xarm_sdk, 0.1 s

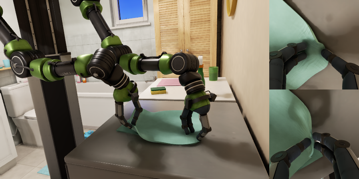R 527 218 909, 0 2 -100, 10 -99 -2, 2, tips 0 -15 146, 12 5 147, -12 5 148. L 657 398 872, -12 0 -99, 99 0 -12, 28, tips 0 23 145, 12 -23 146, -12 -22 147. Camera 1120 -10 1191, -89 39 -25, 42 90 -9
right.set_servo_cartesian([527.1, 218.2, 908.6, -178.8, -0.3, 6.0])
right.set_gripper_position(17)
right.move_thumb(0.0, -14.7, 145.8)
right.move_index(11.5, 4.8, 147.1)
right.move_middle(-11.5, 4.9, 148.0)
left.set_servo_cartesian([656.9, 398.2, 872.0, -173.4, 0.1, 90.0])
left.set_gripper_position(187)
left.move_thumb(0.0, 22.6, 145.3)
left.move_index(11.5, -22.7, 146.4)
left.move_middle(-11.5, -21.8, 146.9)

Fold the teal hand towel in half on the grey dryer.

right.set_servo_cartesian([527.1, 218.4, 908.6, -178.8, -0.3, 6.0])
right.set_gripper_position(0)
right.move_thumb(0.0, -5.0, 142.4)
right.move_index(11.5, -1.6, 144.1)
right.move_middle(-11.5, -4.0, 144.2)
left.set_servo_cartesian([650.8, 398.2, 868.7, -172.9, 0.3, 90.0])
left.set_gripper_position(124)
left.move_thumb(0.0, 17.6, 145.3)
left.move_index(11.5, -17.7, 146.4)
left.move_middle(-11.5, -15.8, 146.9)
